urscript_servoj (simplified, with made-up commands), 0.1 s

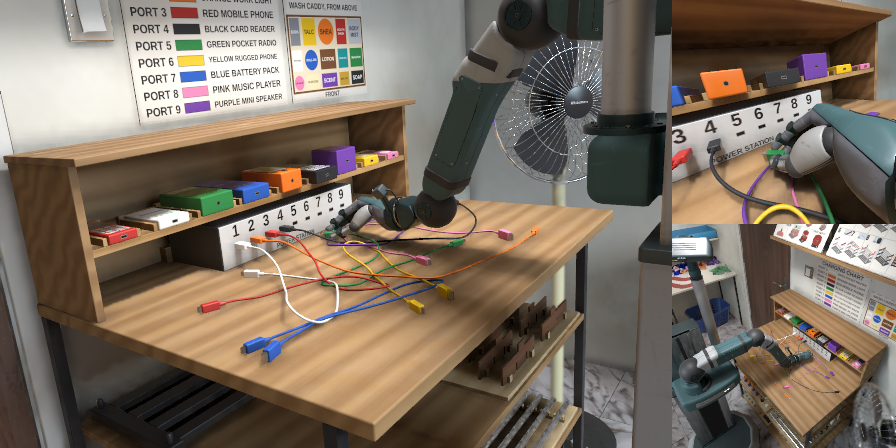R joints -84 77 78 -50 57, 102 747 798, -43 74 -52, 74 62 26, 5, tips 15 35 124, 24 54 126, 6 54 125. Torso joints 645. Base. Camera -806 7 1117, 75 61 -25, 61 -79 -8
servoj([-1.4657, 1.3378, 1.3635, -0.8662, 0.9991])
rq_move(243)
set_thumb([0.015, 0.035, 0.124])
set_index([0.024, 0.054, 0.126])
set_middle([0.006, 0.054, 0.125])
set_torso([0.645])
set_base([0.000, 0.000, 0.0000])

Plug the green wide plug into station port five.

servoj([-1.4657, 1.2967, 1.3983, -0.8600, 0.9988])
rq_move(255)
set_thumb([0.017, 0.053, 0.118])
set_index([0.022, 0.044, 0.122])
set_middle([0.005, 0.047, 0.121])
set_base([0.000, 0.000, -0.0002])
